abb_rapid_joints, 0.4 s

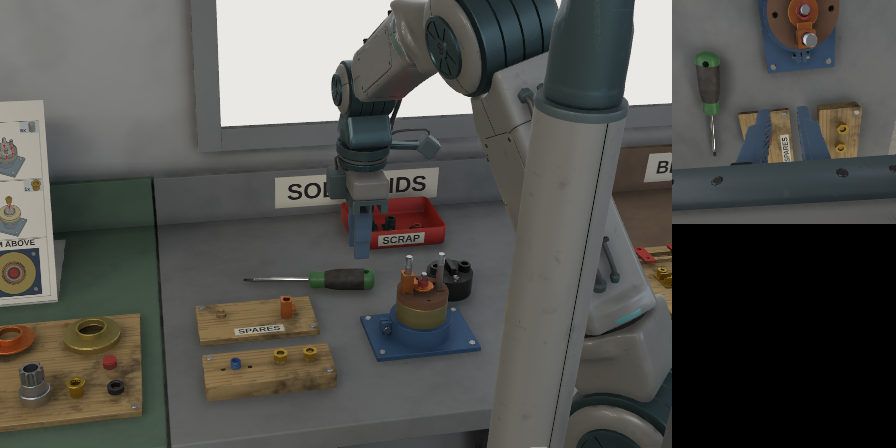R joints -52 26 -34 102 17 57 94, 502 213 143, 0 0 -100, -99 -13 0, 24. Torso joints 497. Base. Camera -546 326 730, 88 -7 -47, -6 -100 3
MoveAbsJ [-51.6,25.7,-33.5,102.1,16.6,57.1,94.2], vmax, fine, tool0;
g_MoveTo 24.4;
Set_torso [497.0];
Set_base [0.0,0.0,0.0];

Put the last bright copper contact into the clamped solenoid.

MoveAbsJ [-53.8,37.6,-30.9,92.7,22.2,55.9,98.5], vmax, fine, tool0;
